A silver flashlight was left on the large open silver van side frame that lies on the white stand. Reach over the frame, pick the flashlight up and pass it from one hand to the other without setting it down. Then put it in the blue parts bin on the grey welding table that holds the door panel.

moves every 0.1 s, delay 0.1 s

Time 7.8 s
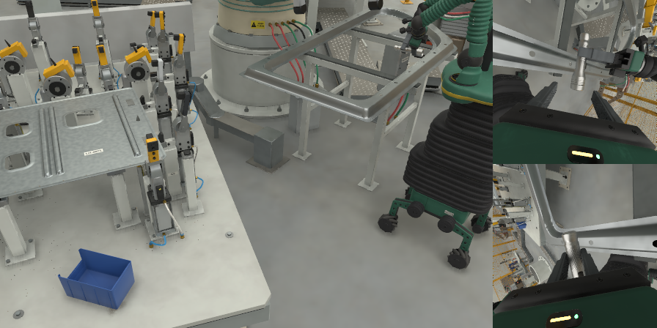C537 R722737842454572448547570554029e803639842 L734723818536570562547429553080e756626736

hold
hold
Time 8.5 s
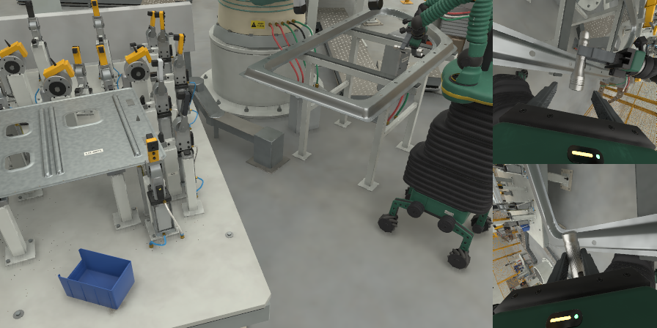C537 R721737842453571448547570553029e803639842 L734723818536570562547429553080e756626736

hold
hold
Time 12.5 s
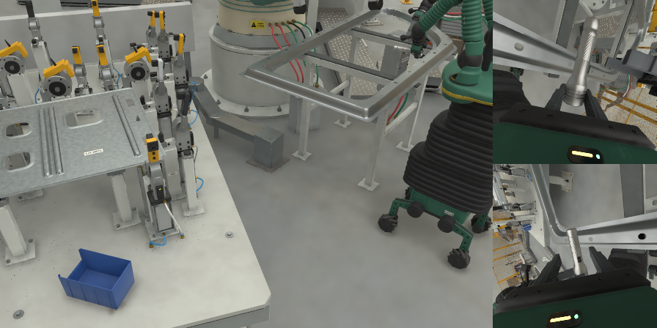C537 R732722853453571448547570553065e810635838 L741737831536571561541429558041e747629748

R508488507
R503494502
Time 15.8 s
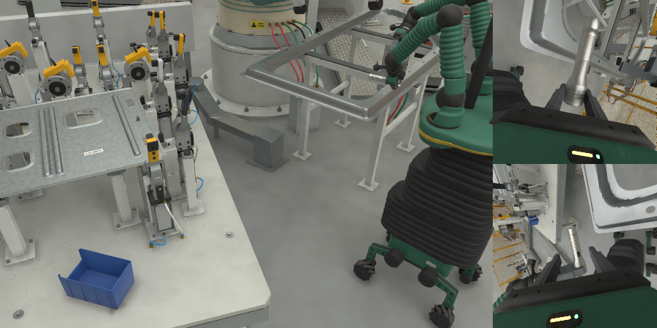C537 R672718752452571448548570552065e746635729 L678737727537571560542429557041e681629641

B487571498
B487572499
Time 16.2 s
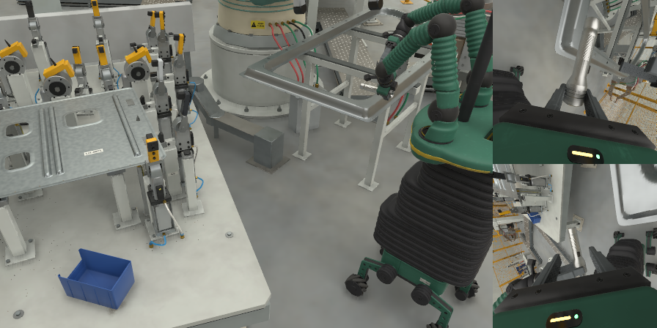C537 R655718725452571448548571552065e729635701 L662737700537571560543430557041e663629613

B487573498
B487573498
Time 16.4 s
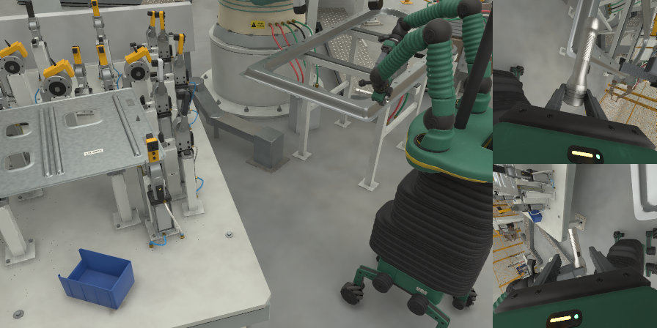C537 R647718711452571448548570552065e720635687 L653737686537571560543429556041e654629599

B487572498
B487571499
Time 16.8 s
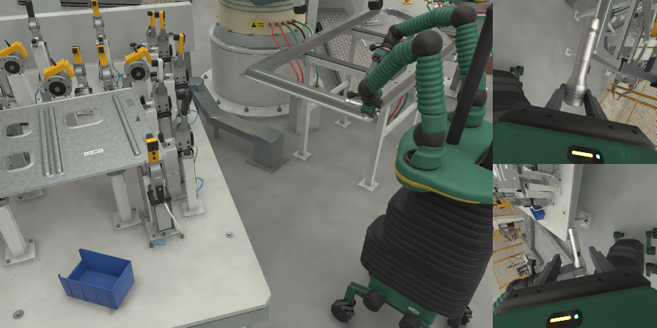C537 R629718684452571449549570552065e703635659 L635737658538571560543429556041e637629572

B487569498
B487568499
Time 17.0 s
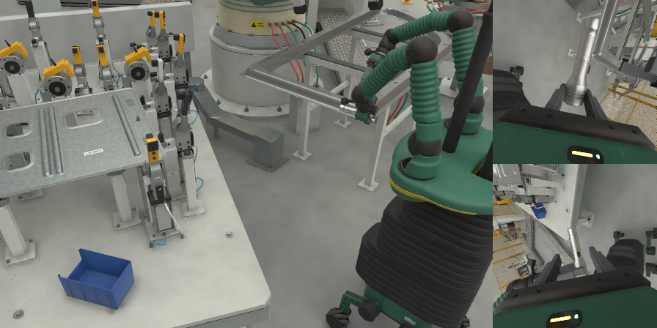C537 R621718670452571449549570552065e695635646 L627737645538571560543429556041e628629559

B488567499
B488566498
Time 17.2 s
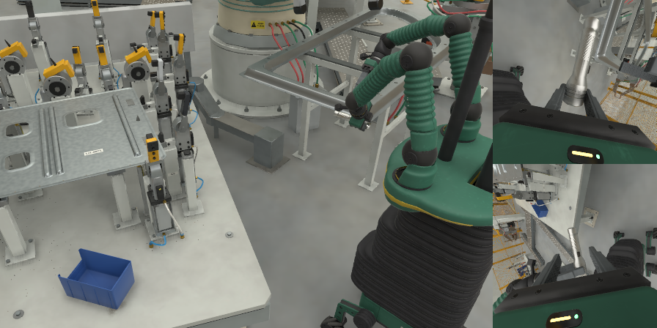C537 R613718657451571449549570552065e686635633 L619737632538571560543429556041e620629546

B488564498
B489562499
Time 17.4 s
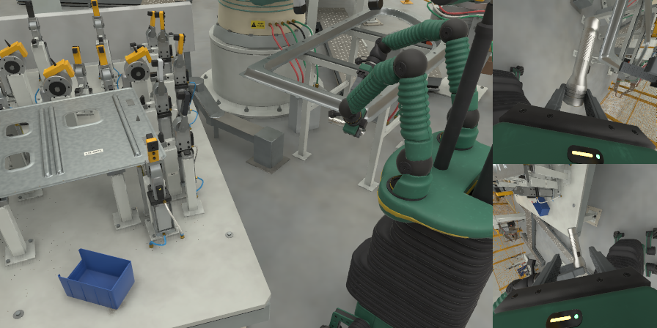C537 R605718645451571449549570551065e679635620 L611737619538571559544429556041e612629533

B489560499
B489558498
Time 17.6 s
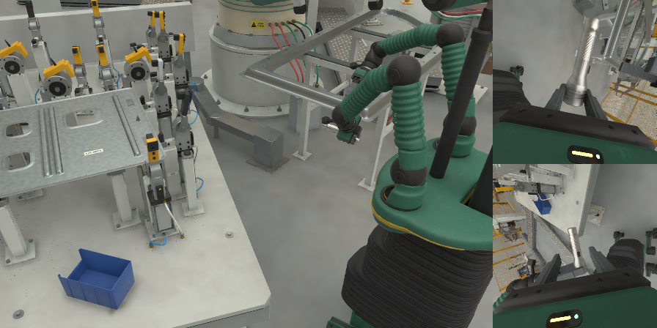C537 R597718633451571449549570551065e671635609 L603737608538571560544429556041e604629522

B490555499
B490553499
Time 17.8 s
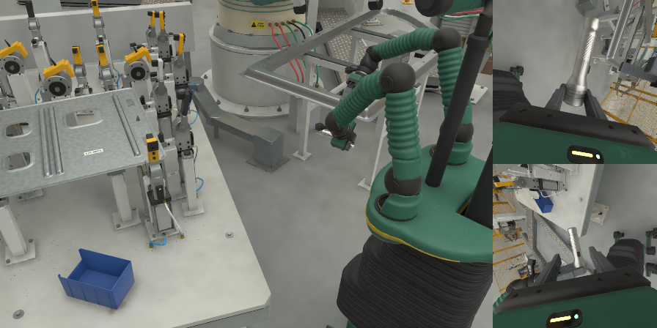C537 R590718622451571449549570551065e664635598 L596737597539571559544429556041e597629511

B491551499
B491548499
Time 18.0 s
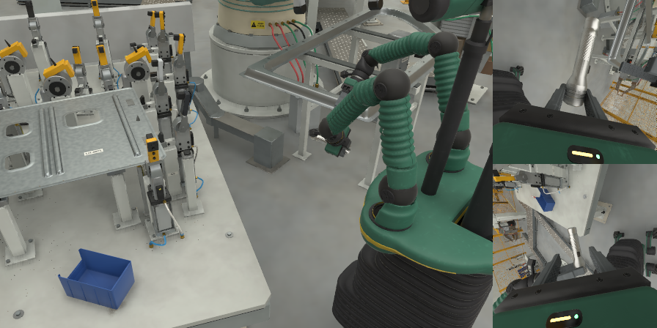C537 R584718612451571449549570551065e658635588 L589737587539571559544429556041e590629502

B492545499
B492543499
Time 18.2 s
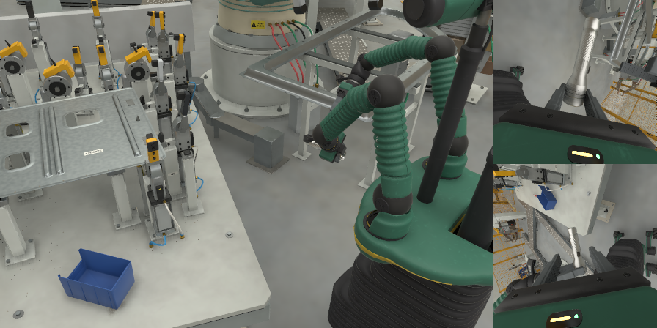C537 R578718603451571450549570551065e652635579 L583737578539571559544429556041e584629493

B493540499
B493537499
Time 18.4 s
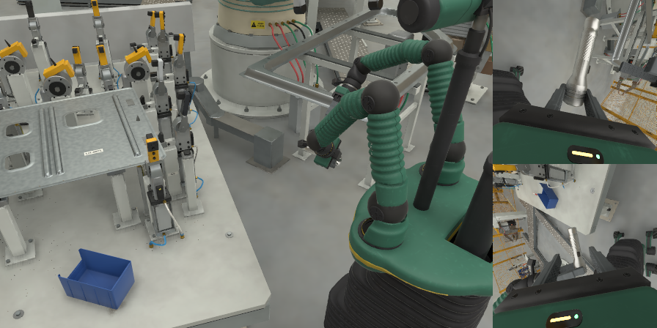C537 R573718595451571450550570551065e647635572 L578737570539571559544429555041e579629485

B494534499
B494530499
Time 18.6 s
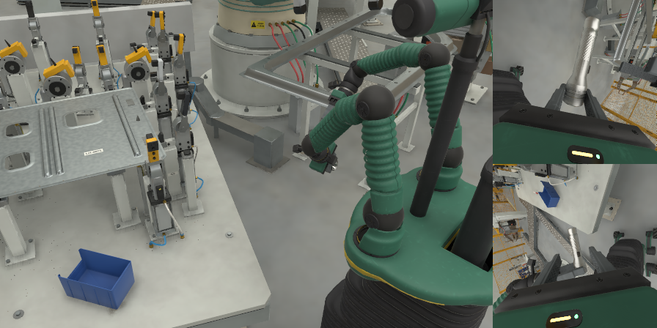C537 R568718589451571450550570551065e643635565 L574737563539571559544429555041e575629479

B495527499
B496524500
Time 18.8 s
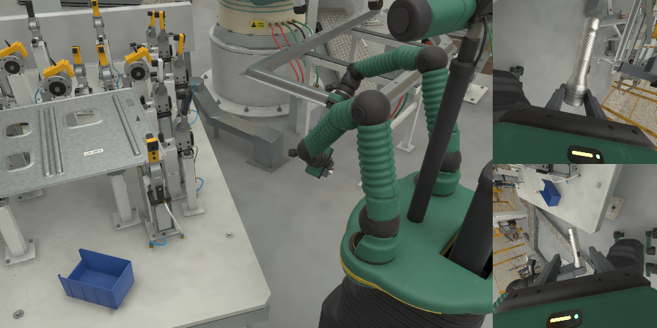C537 R564718583451571450550570551065e640635560 L570737557539571559544429555041e571629474

B496520500
B497516500
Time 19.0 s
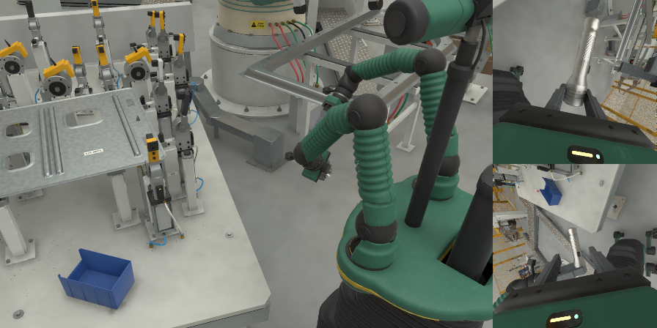C537 R562718579451571450550570551065e637635556 L567737553539571559544429555041e569629470

B498513500
B498510499
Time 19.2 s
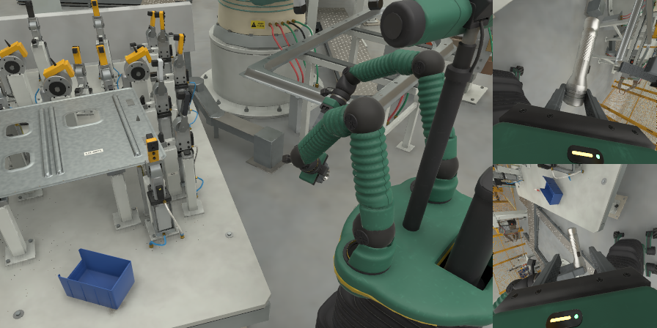C537 R560718576451571450550570551065e635635553 L565737550539571559544429555041e567629467

B499507499
hold
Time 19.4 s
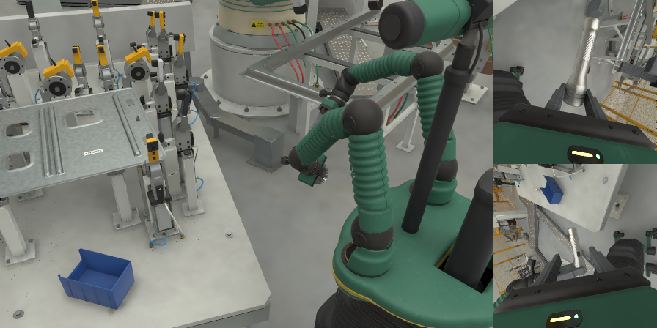C537 R559718574451571450550570551065e634635552 L564737549539571559544429555041e566629466

B500503499
B500508497
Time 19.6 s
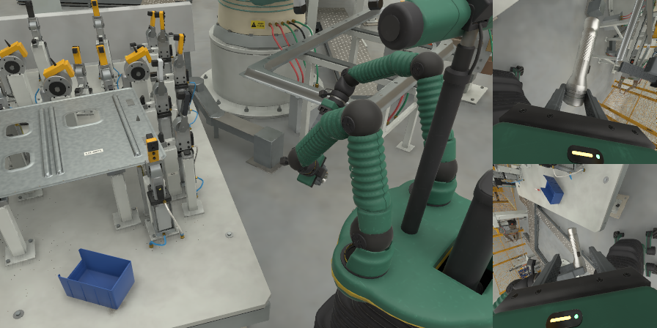C537 R558718574451571450550570551065e634635551 L564737548539571559544429555041e566629465

B500515493
B501523489
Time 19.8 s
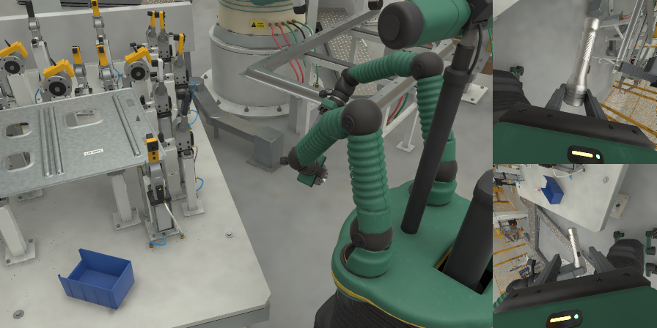C537 R559718574450571450550571550065e633635549 L564737548539571558545430555041e563629464

B501530487
B502536484
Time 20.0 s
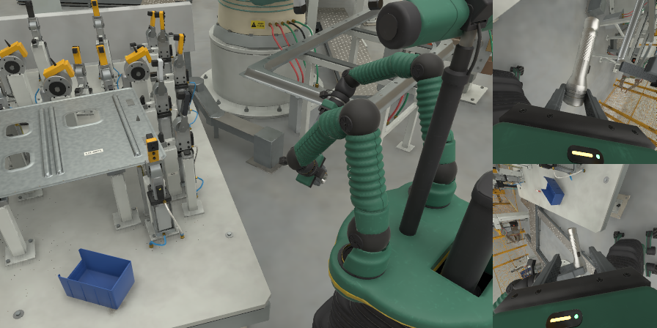C537 R557718572449571451551571549065e629634544 L562737546540571558546430554041e558629460

B502542481
B502547478
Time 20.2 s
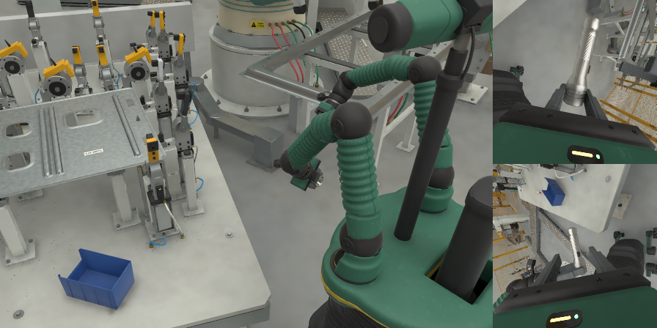C537 R552718566448571452552571548065e625634538 L556737541542571557547430553041e551629456

B503551476
B503556475
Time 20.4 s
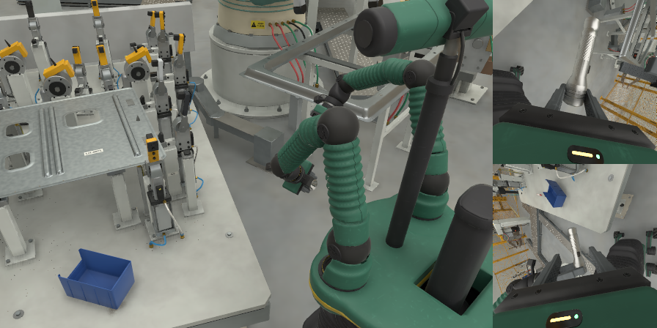C537 R547718561446571454554570546065e619634530 L551737535544571555549429551041e542629451

B503560473
B504564471
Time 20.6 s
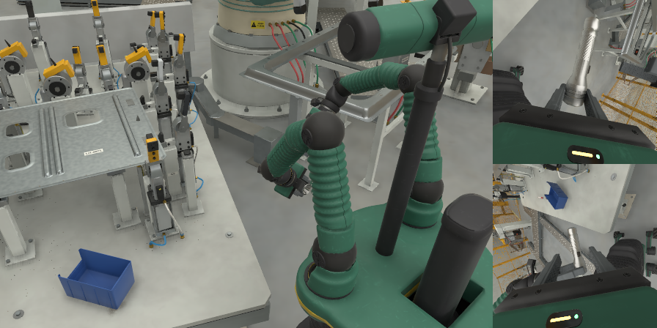C537 R542718556444571456556571544065e611634521 L544737530546571553551430549041e532629445

B504567469
B504568469
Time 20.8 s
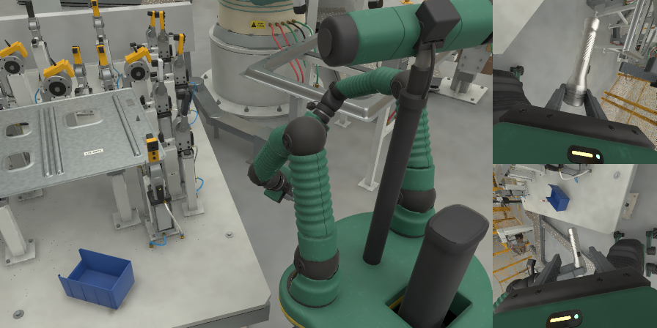C537 R535718550442571459558571541065e603634511 L536737524549571551553430547041e519629440

B504569469
B504570468
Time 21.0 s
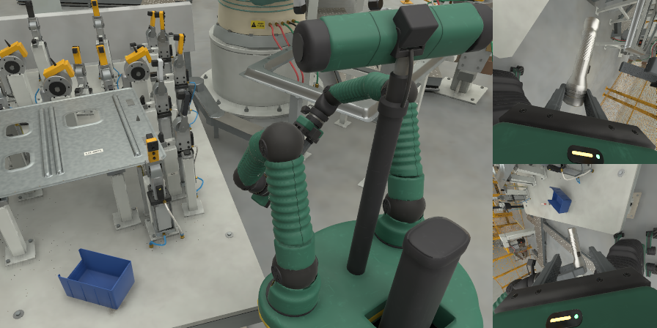C537 R527718543441571462560570538065e593634502 L527737517551571549556429544041e506629435

B504569468
B504568469
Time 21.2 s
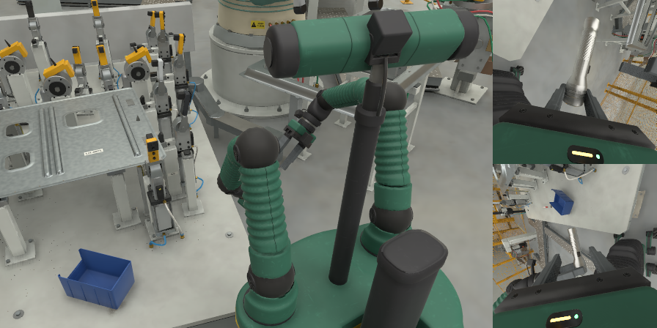C537 R519718537439571465562570535065e583635493 L518737511554571546558429541041e493629430

B504567469
B504565470
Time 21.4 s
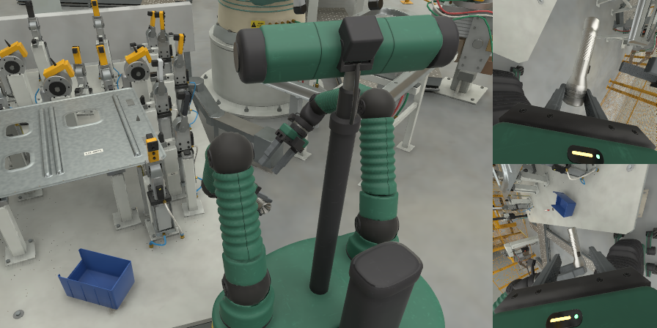C537 R511718532437571468563570532065e573635485 L508737506556571543560429538041e480629426

B504561472
B503557474
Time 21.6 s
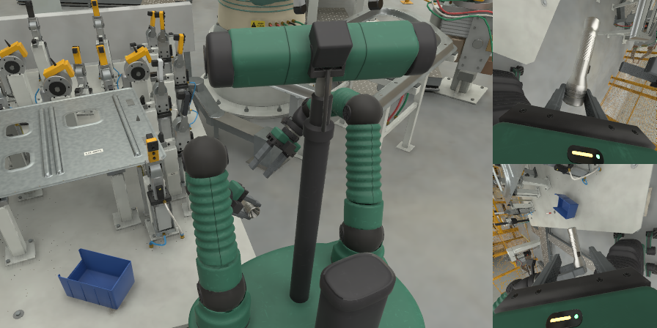C537 R503718528436571471565570529065e563635478 L499737502558571541561429535041e468629423

B502553476
B502548478
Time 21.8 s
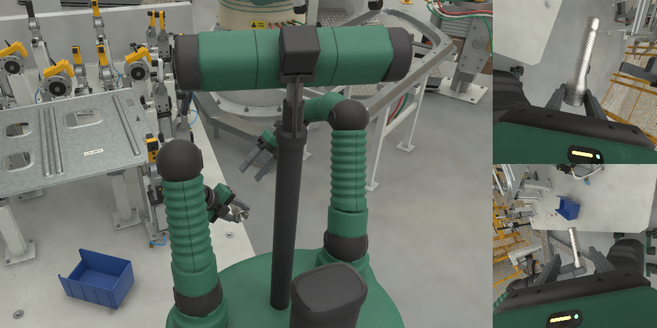C537 R496718524435571474566570527065e555635472 L491737498560571538563429533041e457629421

B503543481
B502537483
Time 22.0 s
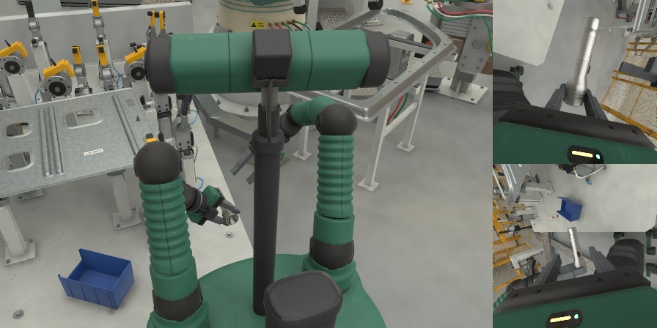C537 R490718521434571476567570525065e548635467 L484737495561570537564429531041e448629420

B501531486
B501524489
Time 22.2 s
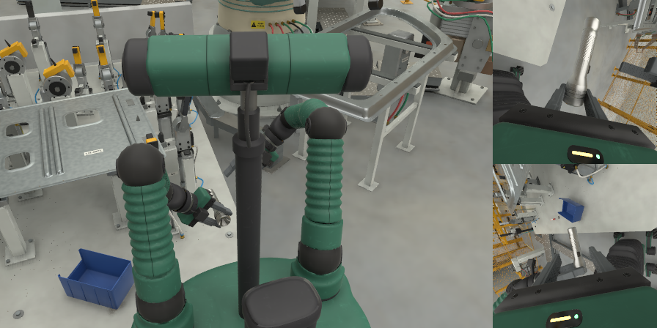C537 R485718519433571478568570523065e542635464 L479737494562570535564429529041e442629419

B501517492
B500510495
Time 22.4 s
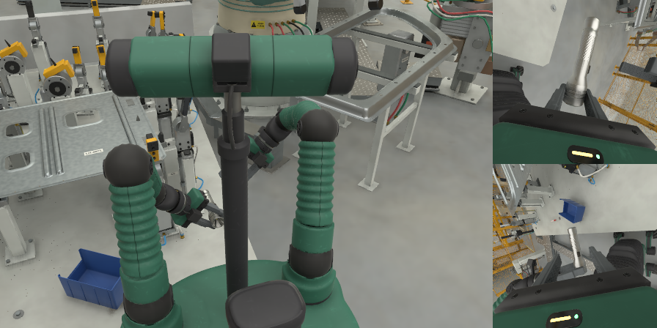C537 R482718518433571479568570522065e539635462 L475737492562570534565429528041e438629418

hold
hold
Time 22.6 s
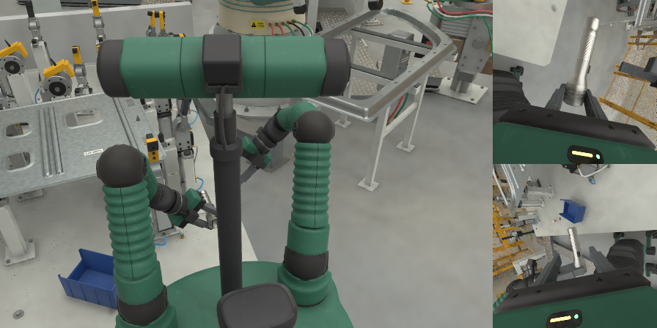C537 R482718517433571479568570521065e539635462 L475737492562570534565429528041e438629418

hold
hold
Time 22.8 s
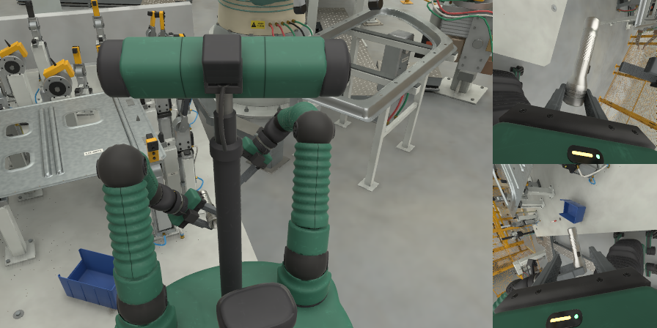C537 R483718517433571479568570521065e539635462 L475737492562571534565429528041e438629418

hold
hold
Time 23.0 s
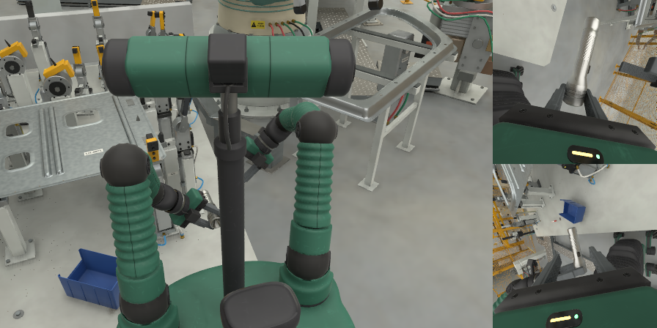C537 R483718518433571479568571521065e539635462 L476737492562571534565430528041e438629418

hold
hold
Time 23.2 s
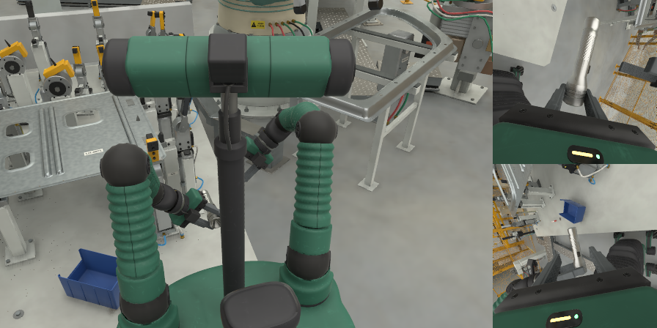C537 R483718517433571479568570521065e539635462 L476737492562571534565429528041e438629418

hold
L500499499
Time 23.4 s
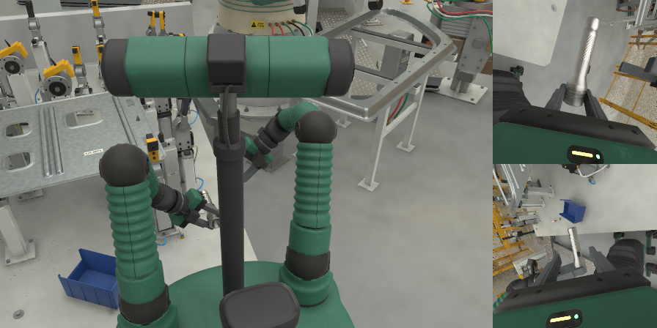C537 R483718517433571479568570521065e538635462 L475737492562571534565429528041e438629418

R500502498e500504501 L500502499e500504501
R499508498e500510501 L500507498e500510501
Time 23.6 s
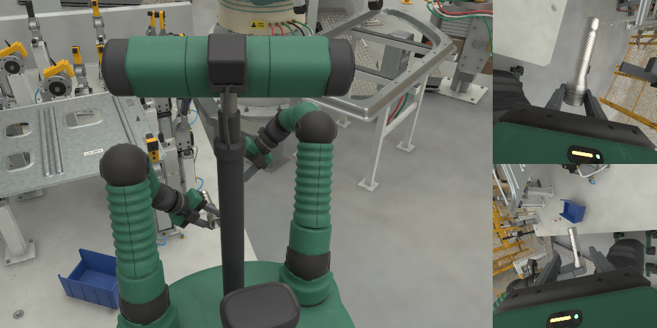C537 R483718517433571479568570521065e539635462 L476737492562571534565429528041e438629418

R499514499e500516501 L499513498e500516500
R500519499e500520502 L499518499e499520501
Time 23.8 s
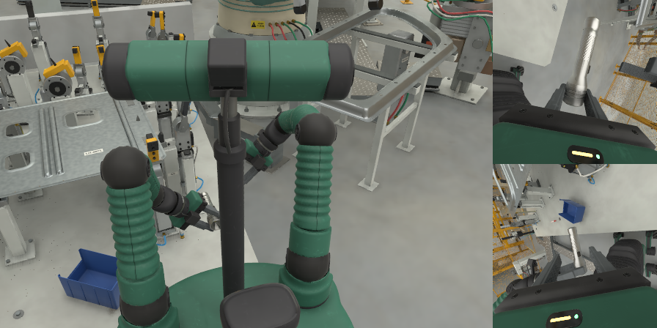C537 R482722517433571479568570521065e539638462 L475741492562571534565429528041e438632418

R500523499e500523503 L500523499e499522504
R500525499e500523503 L500525499e499523505
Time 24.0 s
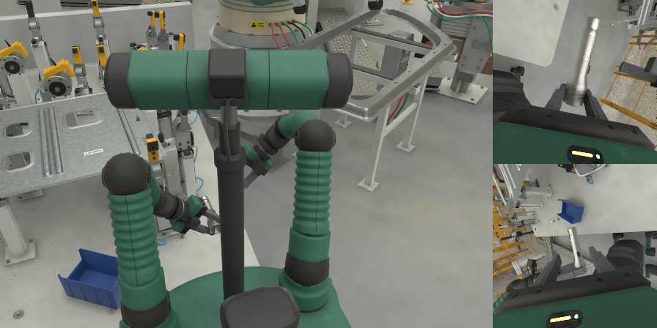C537 R483727517433571479568570521065e539643462 L476746492562571534565429528041e437637419

R500522499e500522502 L500522499e500522503
R500519498e500521501 L499519499e500521501
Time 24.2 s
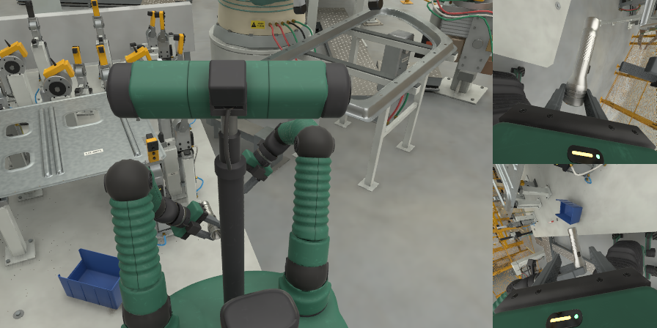C537 R483732518433571479568570521065e539648463 L476751492562571534565429528041e437642420

R500517498e500521500 L499517498e500520499
R500518498e500521500 L500517498e500521499
